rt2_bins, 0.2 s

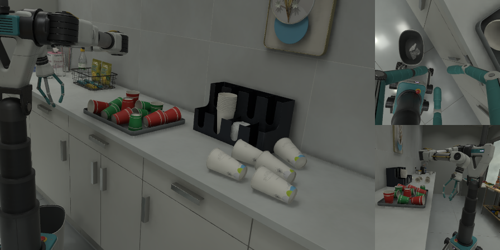R 369 -26 988, 20 -17 -97, -28 -95 11, 42, tips 0 -28 199, 24 14 200, -24 14 200. Base. Camera -1334 -697 1486, 95 1 -31, 3 -100 8

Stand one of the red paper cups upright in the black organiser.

0 122 119 153 128 128 128 194 128 128 128 128 128 128 128 128 128 128 128 128
